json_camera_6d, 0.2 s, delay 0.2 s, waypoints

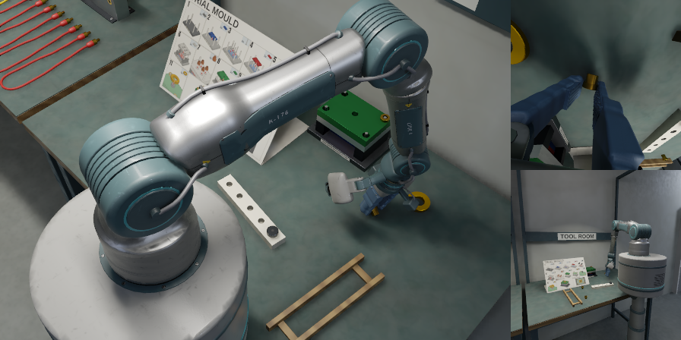R 271 90 1366, -18 50 85, -88 30 -36, 22. Base. Camera 1156, 0 -62 -79
{"arm": {"position": [0.271, 0.090, 1.366], "rotation": [0.431, 0.814, -0.389, -0.885, 0.297, -0.360], "gripper": 0.022}, "base": [0.000, 0.000, 0.000]}

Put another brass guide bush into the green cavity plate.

{"arm": {"position": [0.269, 0.084, 1.369], "rotation": [0.361, 0.898, -0.250, -0.905, 0.273, -0.326], "gripper": 0.017}, "base": [0.000, 0.000, 0.000]}
